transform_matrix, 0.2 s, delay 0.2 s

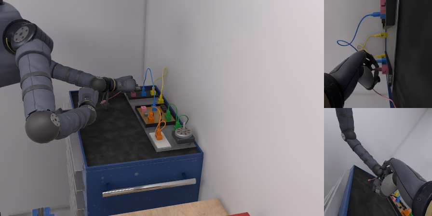R 309 -162 124, 46 58 -67, 41 53 74, 8, tips 18 30 106, 18 64 108, 6 44 74, -10 40 66, -21 39 59. L 670 -64 45, 79 36 -50, -55 78 -31, 0, tips 11 -37 106, 19 -56 108, 6 -46 63, -10 -43 56, -22 -42 51. Base. Camera -522 -1375 841, 65 61 -45, 70 -71 6
right matrix: -0.788 0.409 0.460 0.309 0.616 0.533 0.581 -0.162 -0.008 0.741 -0.671 0.124; gripper: 0.008; thumb: 0.018 0.030 0.106; index: 0.018 0.064 0.108; middle: 0.006 0.044 0.074; ring: -0.010 0.040 0.066; little: -0.021 0.039 0.059
left matrix: -0.282 -0.548 0.788 0.670 -0.519 0.778 0.355 -0.064 -0.807 -0.309 -0.503 0.045; gripper: 0.000; thumb: 0.011 -0.037 0.106; index: 0.019 -0.056 0.108; middle: 0.006 -0.046 0.063; ring: -0.010 -0.043 0.056; little: -0.022 -0.042 0.051
base: 0.000 0.000 0.000

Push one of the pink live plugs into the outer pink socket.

right matrix: -0.788 0.409 0.460 0.310 0.616 0.532 0.581 -0.162 -0.007 0.741 -0.671 0.123; gripper: 0.009
left matrix: -0.285 -0.549 0.786 0.670 -0.518 0.778 0.355 -0.064 -0.806 -0.306 -0.506 0.043; gripper: 0.003; thumb: 0.011 -0.033 0.106; index: 0.018 -0.059 0.108; ring: -0.011 -0.043 0.056; little: -0.022 -0.043 0.050
